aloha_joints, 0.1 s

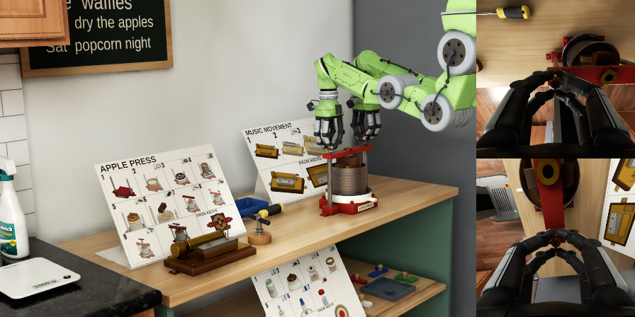R joints -11 21 66 25 57 -145 73, 604 -101 235, 1 0 -100, 100 -9 2, 0, tips 18 -5 146, 18 7 147, -18 6 145, -18 -6 145. L joints -11 23 70 15 53 -139 151, 605 98 235, -1 0 -100, -5 -100 0, 0, tips 18 6 146, 18 -7 146, -18 -7 145, -18 6 145. Torso joints 830. Base. Camera -688 1732 592, 71 -67 -19, -69 -72 -4
[-0.189, 0.402, 1.223, 0.266, 0.934, -2.433, 2.638, 0.00, 0.018, 0.006, 0.146, 0.018, -0.007, 0.146, -0.018, -0.007, 0.145, -0.018, 0.006, 0.145, -0.187, 0.362, 1.159, 0.437, 0.997, -2.526, 1.274, 0.00, 0.018, -0.005, 0.146, 0.018, 0.007, 0.147, -0.018, 0.006, 0.145, -0.018, -0.006, 0.145, 0.830, 0.000, 0.000, 0.000]

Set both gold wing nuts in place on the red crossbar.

[-0.189, 0.397, 1.215, 0.274, 0.926, -2.424, 2.632, 0.00, 0.018, -0.026, 0.123, 0.018, 0.039, 0.107, -0.018, 0.036, 0.110, -0.018, -0.036, 0.110, -0.187, 0.358, 1.150, 0.446, 0.989, -2.516, 1.267, 0.00, 0.018, 0.028, 0.122, 0.018, -0.040, 0.107, -0.018, -0.036, 0.110, -0.018, 0.035, 0.111, 0.830, 0.000, 0.000, 0.000]
